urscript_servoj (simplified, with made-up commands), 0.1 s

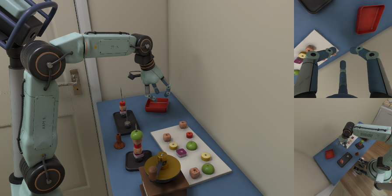R joints -8 -5 92 -2 60 -6, 489 62 155, 34 5 -94, 91 24 34, 41, tips 0 -28 147, 25 14 147, -25 14 147. Torso joints 84. Base. Camera -15 -738 605, 43 79 -44, 86 -51 -5
servoj([-0.1444, -0.0911, 1.6081, -0.0328, 1.0505, -0.1021])
rq_move(182)
set_thumb([0.000, -0.028, 0.147])
set_index([0.025, 0.014, 0.147])
set_middle([-0.025, 0.014, 0.147])
set_torso([0.084])
set_base([0.000, 0.000, 0.0000])

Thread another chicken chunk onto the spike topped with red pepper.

servoj([-0.0164, 0.0044, 1.5407, 0.0278, 1.0383, -0.1774])
set_index([0.024, 0.014, 0.147])
